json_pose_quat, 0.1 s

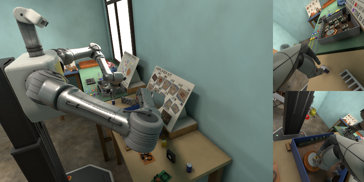R 467 -152 73, 0 -2 -100, -56 83 -1, 5, tips 16 35 133, 17 65 135, 7 47 79, -11 44 71. L 424 319 69, 0 0 -100, 51 -86 0, 6, tips 16 -35 135, 17 -67 135, 7 -47 80, -11 -43 71. Base. Camera 214 -849 684, 31 84 -44, 92 -38 -8
{"right": {"position": [0.467, -0.152, 0.073], "rotation": [0.002, 0.294, -0.956, 0.007], "gripper": 0.005, "thumb": [0.016, 0.035, 0.133], "index": [0.017, 0.065, 0.135], "middle": [0.007, 0.047, 0.079], "ring": [-0.011, 0.044, 0.071]}, "left": {"position": [0.424, 0.319, 0.069], "rotation": [0.001, 0.964, 0.266, 0.002], "gripper": 0.006, "thumb": [0.016, -0.035, 0.135], "index": [0.017, -0.067, 0.135], "middle": [0.007, -0.047, 0.080], "ring": [-0.011, -0.043, 0.071]}, "base": [0.000, 0.000, 0.000]}

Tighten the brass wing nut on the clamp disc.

{"right": {"rotation": [-0.001, 0.033, -0.999, 0.004], "gripper": 0.000, "thumb": [0.018, 0.052, 0.128], "index": [0.020, 0.050, 0.130], "middle": [0.007, 0.047, 0.076], "ring": [-0.011, 0.043, 0.068]}, "left": {"thumb": [0.016, -0.034, 0.134], "index": [0.016, -0.067, 0.135], "middle": [0.006, -0.047, 0.080]}}
